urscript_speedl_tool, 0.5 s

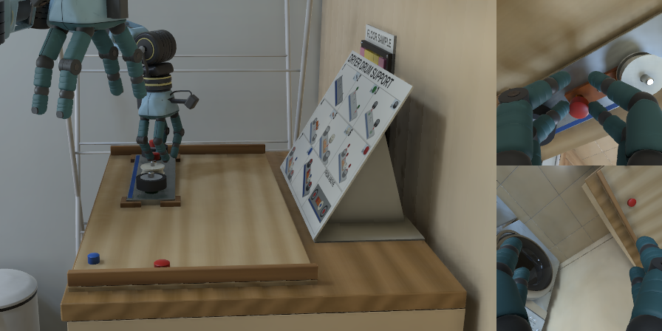R -182 169 840, 0 100 0, 50 0 87, 112, tips 19 -66 131, 19 66 131, -19 66 131, -19 -66 131. L -176 416 1467, 5 100 -2, -42 0 -91, 17, tips 19 16 131, 19 -16 131, -19 -18 132, -19 17 131. Base. Camera 473, 0 29 96, 100 -1 0

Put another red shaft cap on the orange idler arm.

speedl(in_tool([0.000, 0.000, 0.000, 0.00, 0.00, 0.00]), a=5) # right
rq_move(0) # right
set_thumb([0.000, 0.000, 0.000]) # right
set_index([0.000, 0.000, 0.000]) # right
set_middle([0.000, 0.000, 0.000]) # right
set_ring([0.000, 0.000, 0.000]) # right
speedl(in_tool([-0.001, 0.000, 0.013, 0.00, 0.00, 0.00]), a=5) # left
rq_move(216) # left
set_thumb([0.000, 0.000, 0.000]) # left
set_index([0.000, 0.000, 0.000]) # left
set_middle([0.000, 0.002, -0.002]) # left
set_ring([0.000, -0.002, 0.000]) # left
set_base([0.000, 0.000, 0.000])
